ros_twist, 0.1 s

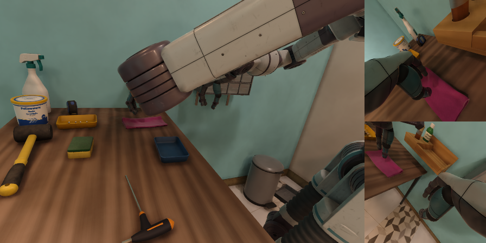R 507 -199 116, 1 1 -100, 98 -21 1, 41, tips 22 28 153, 30 89 155, 6 89 154. L 730 42 73, 1 -1 -100, -84 -54 0, 40, tips 21 -28 153, 30 -88 154, 6 -88 154. Base. Camera 143 666 356, 47 -81 -35, -84 -54 11

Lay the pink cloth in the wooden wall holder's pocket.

right_twist: {linear: {x: 0.000, y: 0.000, z: 0.000}, angular: {x: 0.00, y: 0.00, z: 0.00}}
right_gripper: {position: 0.041}
right_thumb: {thumb_x: 0.000, thumb_y: 0.000, thumb_z: 0.000}
right_index: {index_x: 0.000, index_y: 0.000, index_z: 0.000}
right_middle: {middle_x: 0.000, middle_y: 0.000, middle_z: 0.000}
left_twist: {linear: {x: -0.026, y: -0.016, z: -0.012}, angular: {x: -0.01, y: 0.03, z: 0.76}}
left_gripper: {position: 0.040}
left_thumb: {thumb_x: 0.000, thumb_y: 0.000, thumb_z: 0.000}
left_index: {index_x: 0.000, index_y: 0.000, index_z: 0.000}
left_middle: {middle_x: 0.000, middle_y: 0.000, middle_z: 0.000}
cmd_vel: {linear: {x: 0.000, y: 0.000}, angular: {z: 0.00}}
